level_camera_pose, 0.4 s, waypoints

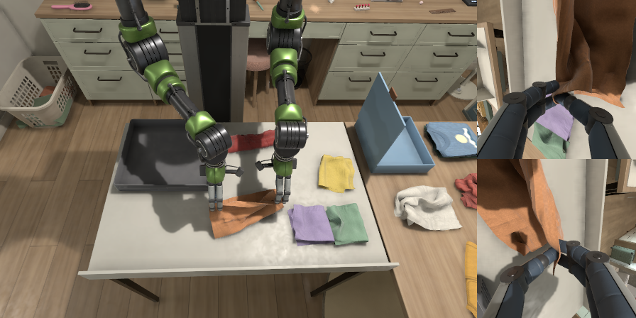R -44 784 346, 2 79 -61, 3 -61 -79, 0, tips 0 -6 146, 12 4 147, -12 6 148. L 159 785 374, 2 79 -61, -3 61 79, 0, tips 0 5 145, 12 -5 147, -12 -4 147. Base. Camera 868, 3 83 55, 100 -3 0
R489696337502579439503439421000t500500500i500500500m500500500 L540696343502579439497561579000t500500500i500500500m500500500 B500500500

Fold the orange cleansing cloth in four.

R490686330502575434503434425000t500517491i500486494m500485493 L541686335502575434497566575000t500485492i500513494m500512493
